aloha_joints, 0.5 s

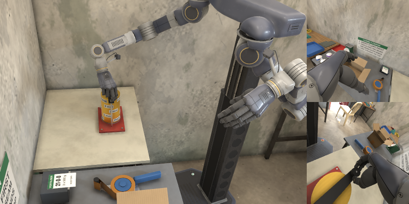R joints 48 55 -81 55 93 -82 -100, 486 -241 211, 0 -1 -100, -19 98 -1, 23, tips 14 28 124, 24 67 125, 6 66 124, -10 40 63, -21 39 57. L joints -42 -51 126 128 100 -83 32, 279 392 552, 49 -50 -71, -78 -62 -11, 96, tips 15 12 123, 21 -106 124, 4 -106 125, -13 -107 122, -28 -104 102. Torso joints 805. Base. Camera 828 1007 1132, -34 -73 -59, -92 38 7
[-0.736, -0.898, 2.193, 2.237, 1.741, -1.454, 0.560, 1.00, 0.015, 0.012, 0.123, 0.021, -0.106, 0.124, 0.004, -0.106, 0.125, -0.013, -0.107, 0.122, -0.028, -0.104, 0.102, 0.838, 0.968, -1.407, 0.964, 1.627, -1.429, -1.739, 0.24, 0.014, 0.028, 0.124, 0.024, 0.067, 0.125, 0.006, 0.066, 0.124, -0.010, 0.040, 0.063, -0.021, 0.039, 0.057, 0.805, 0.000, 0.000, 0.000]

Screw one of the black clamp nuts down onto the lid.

[-0.741, -0.903, 2.195, 2.237, 1.740, -1.451, 0.566, 1.00, 0.015, 0.012, 0.123, 0.021, -0.106, 0.124, 0.004, -0.106, 0.125, -0.013, -0.107, 0.122, -0.028, -0.104, 0.102, 1.250, 0.759, -1.551, 1.446, 1.173, -0.980, -0.730, 0.08, 0.017, 0.049, 0.118, 0.022, 0.056, 0.122, 0.006, 0.057, 0.121, -0.010, 0.040, 0.059, -0.020, 0.039, 0.053, 0.804, 0.000, 0.000, 0.000]
